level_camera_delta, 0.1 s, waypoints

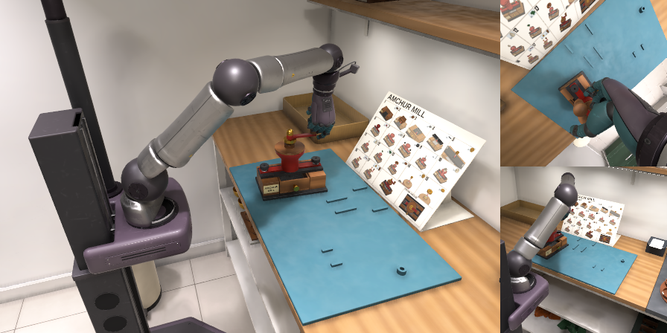R 178 514 1109, -33 70 64, 29 72 -63, 48, tips 15 4 125, 15 90 125, 6 44 74, -10 40 66, -21 39 60. Base. Camera 748, -3 51 86, 100 5 0

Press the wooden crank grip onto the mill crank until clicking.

R500509499531504513501t500500500i500500500m500500501r500500500l500500500 B500500500
